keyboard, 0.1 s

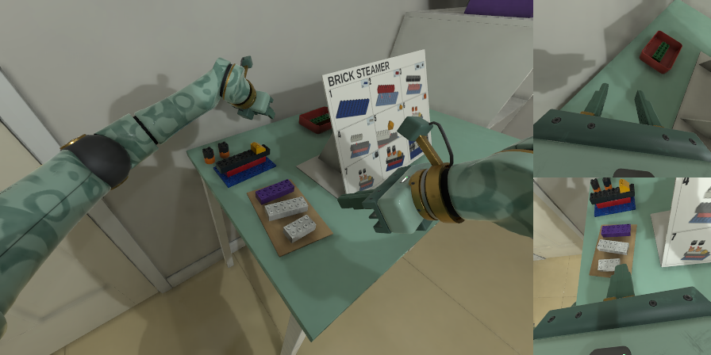R 142 277 245, -47 70 53, 75 1 66, 0. L -10 285 614, 37 65 66, 87 0 -48, 48. Base. Camera 393, 0 67 74, 100 0 0

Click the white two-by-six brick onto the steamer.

L> a8 r1 s22 e3
